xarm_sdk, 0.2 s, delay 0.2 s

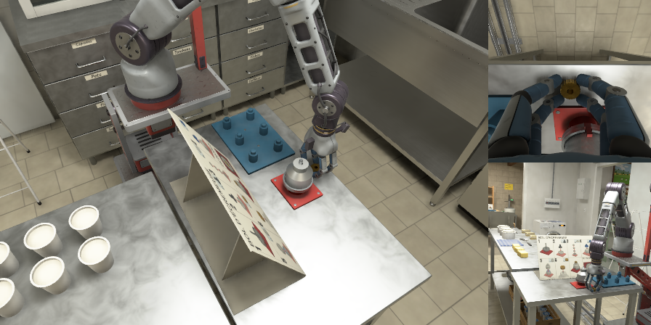R 664 324 876, 1 0 -100, 100 4 1, 21, tips 19 -19 147, 18 18 147, -18 18 147, -18 -17 147. Base. Camera 1151 -187 1657, -58 32 -75, 49 87 -1
arm.set_servo_cartesian([664.1, 324.1, 875.5, 179.6, -0.1, 92.2])
arm.set_gripper_position(143)
arm.move_thumb(18.7, -18.9, 147.0)
arm.move_index(18.4, 18.4, 146.7)
arm.move_middle(-18.4, 18.4, 146.5)
arm.move_ring(-18.4, -17.0, 146.9)
base.move(0.0, 0.0, 0.0)

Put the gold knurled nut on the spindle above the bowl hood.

arm.set_servo_cartesian([664.0, 324.1, 875.6, 179.6, -0.2, 92.2])
arm.set_gripper_position(48)
arm.move_thumb(18.7, -10.0, 146.8)
arm.move_index(18.4, 12.0, 146.7)
arm.move_middle(-18.4, 10.6, 146.6)
arm.move_ring(-18.4, -10.3, 147.0)
base.move(0.0, -0.1, 0.0)
